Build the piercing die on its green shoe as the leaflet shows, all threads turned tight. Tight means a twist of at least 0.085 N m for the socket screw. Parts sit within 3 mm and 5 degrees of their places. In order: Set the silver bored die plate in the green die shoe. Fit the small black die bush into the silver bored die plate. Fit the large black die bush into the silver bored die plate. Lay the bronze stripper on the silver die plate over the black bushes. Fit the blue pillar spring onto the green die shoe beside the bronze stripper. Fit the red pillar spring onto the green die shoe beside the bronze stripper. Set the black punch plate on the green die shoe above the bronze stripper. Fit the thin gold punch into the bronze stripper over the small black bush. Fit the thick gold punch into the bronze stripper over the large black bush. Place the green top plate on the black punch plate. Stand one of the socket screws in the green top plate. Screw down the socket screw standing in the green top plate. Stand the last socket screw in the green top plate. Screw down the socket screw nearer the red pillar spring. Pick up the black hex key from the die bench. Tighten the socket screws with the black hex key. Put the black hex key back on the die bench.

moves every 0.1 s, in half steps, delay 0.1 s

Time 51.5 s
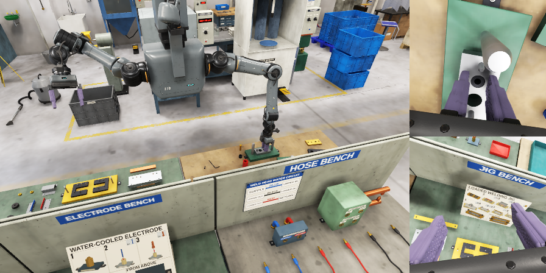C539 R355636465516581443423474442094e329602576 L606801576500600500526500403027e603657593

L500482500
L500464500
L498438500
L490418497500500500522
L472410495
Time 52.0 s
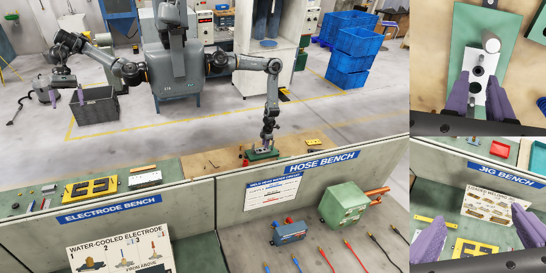C539 R355636465516581443423474442094e329602576 L605788576500600500526500403027e603647602

L451414490
L425432487
L409456483
L398482481
L396502481
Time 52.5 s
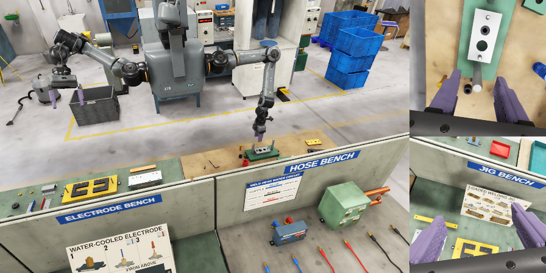C539 R355636465516581443423474442094e329602576 L585772572500600500525500403049e601639610

L400528481
L411550483
L429572487e506572418
L451588492
L471594492
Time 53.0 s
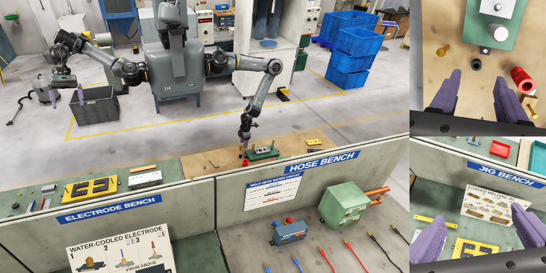C539 R355636465516581443423474442094e329602576 L563788568500600500526500403049e603656592

L482590500
L492568499
L498544500
L502522500
hold
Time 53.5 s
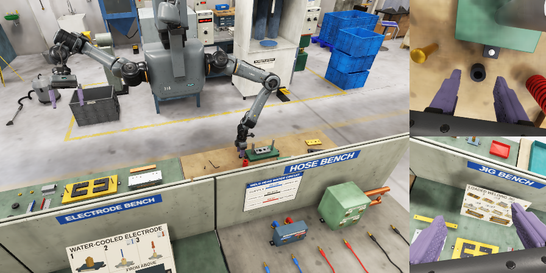C539 R355636465516581443423474442094e329602576 L561804568500600500526500403049e599669582

hold
hold
L500512500
L502522500
L500524500
L502518500
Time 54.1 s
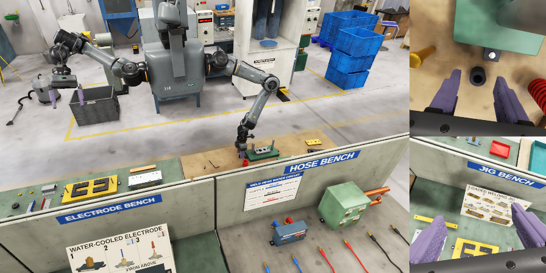C539 R355636465516581443423474442094e329602576 L561807568500600500526500403049e598671581

L500510500
hold
hold
L500500500500500500460
L500500500500500500460
L500500500500500500460
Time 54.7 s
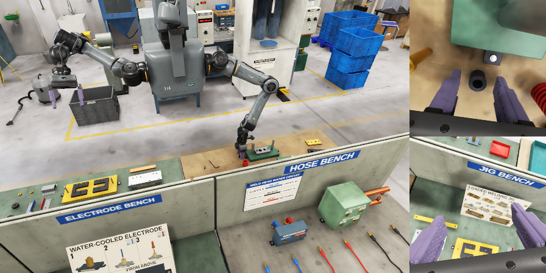C539 R355636465516581443423474442094e329602576 L561809568500600500526500403049e598672580

hold
L500500500500500500464
hold
hold
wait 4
L500486500
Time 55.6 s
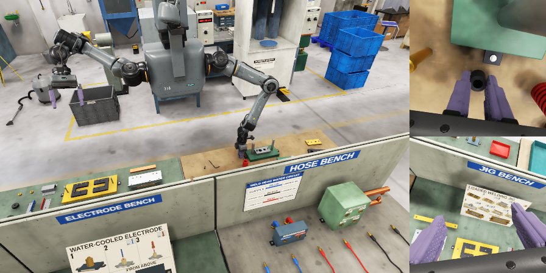C539 R355636465516581443423474442094e329602576 L561809568500600500526500403023e598672580

L502468500
L504444500
L504426500
L508414501
L514406502
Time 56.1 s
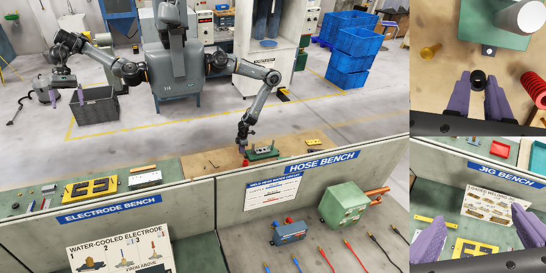C539 R355636465516581443423474442094e329602576 L562793568500600500526500403023e602660589

L528404503
L539410507
L557428511
L575448513
L589476513
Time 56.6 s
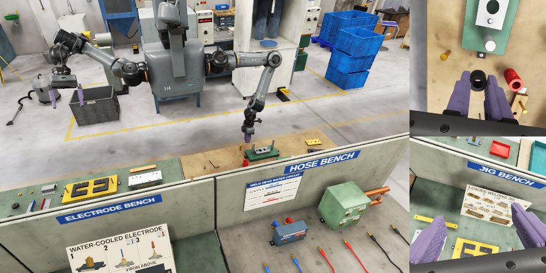C539 R355636465516581443423474442094e329602576 L575771570500600500526500403023e602640608

L593506516e491484525
L585536515
L571560511
L548576506
L528582505
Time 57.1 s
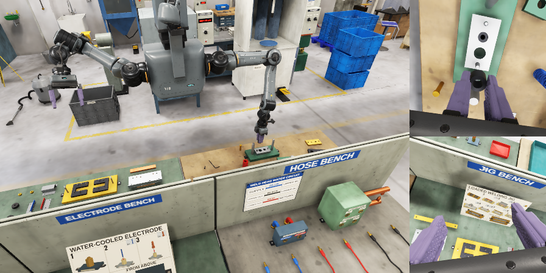C539 R355636465516581443423474442094e330603576 L596782574499600500526500403023e603644605

L512572503
L504554500e501540458
L502532500e500524468
L502518498
L500508500
